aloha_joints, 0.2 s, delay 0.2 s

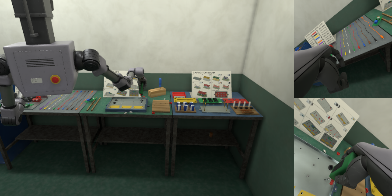R joints 34 33 57 26 -59 1, 601 -597 963, -1 0 -100, 95 -32 -1, 35, tips 16 20 124, 23 71 126, 5 71 125, -13 69 121, -32 65 109. L joints 2 12 125 10 -89 6, 459 308 1007, 0 0 -100, -100 0 0, 6, tips 16 -31 108, 22 -61 109, 5 -43 74, -11 -40 66, -27 -38 60. Torso joints 552. Base. Camera -1062 -329 1599, 90 -18 -40, -20 -98 -1
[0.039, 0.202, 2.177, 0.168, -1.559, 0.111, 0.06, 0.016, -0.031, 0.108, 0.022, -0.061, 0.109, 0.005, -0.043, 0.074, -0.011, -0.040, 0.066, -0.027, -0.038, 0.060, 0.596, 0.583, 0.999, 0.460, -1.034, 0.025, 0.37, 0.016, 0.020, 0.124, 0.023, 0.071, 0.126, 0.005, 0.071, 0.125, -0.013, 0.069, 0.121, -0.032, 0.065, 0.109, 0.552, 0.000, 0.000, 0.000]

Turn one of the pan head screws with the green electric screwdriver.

[0.039, 0.202, 2.178, 0.167, -1.560, 0.110, 0.06, 0.016, -0.032, 0.108, 0.022, -0.061, 0.109, 0.005, -0.043, 0.074, -0.011, -0.040, 0.066, -0.027, -0.037, 0.059, 0.594, 0.606, 1.001, 0.563, -1.036, -0.118, 0.21, 0.021, 0.065, 0.105, 0.021, 0.045, 0.117, 0.005, 0.056, 0.121, -0.013, 0.063, 0.120, -0.032, 0.065, 0.109, 0.552, 0.000, 0.000, 0.000]
